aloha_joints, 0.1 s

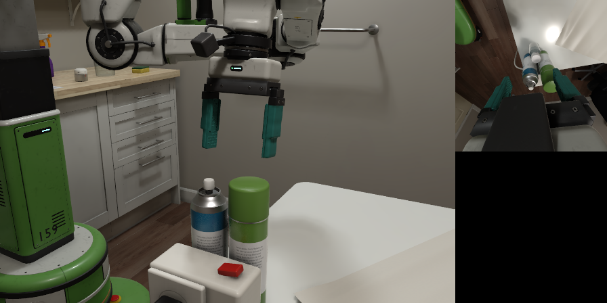R joints -28 89 75 99 -94 -96 -162, 752 -207 217, 0 -18 -98, 100 0 0, 87. Torso joints 344. Camera 1019 -712 388, -47 83 -30, 87 49 0
[-0.484, 1.549, 1.304, 1.729, -1.645, -1.667, -2.828, 0.93, 0.344]

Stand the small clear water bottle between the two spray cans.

[-0.485, 1.579, 1.265, 1.732, -1.684, -1.702, -2.842, 1.00, 0.344]
